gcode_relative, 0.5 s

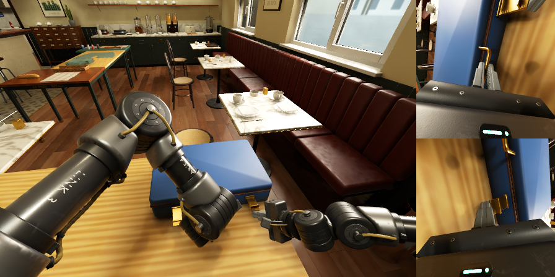R 497 -139 54, 57 49 -66, 69 16 71, 0. L 509 5 92, 74 -17 -65, -67 -16 -72, 8. Base. Head 4 36. Camera 135 5 637, 81 6 -59, 7 -100 0

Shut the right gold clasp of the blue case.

T1 G91 G1 X2.8 Y0.5 Z12.4 A0.0 B0.0 C0.0 S0.5
T2 G91 G1 X0.0 Y0.0 Z0.0 A0.0 B0.0 C0.0 S5.1
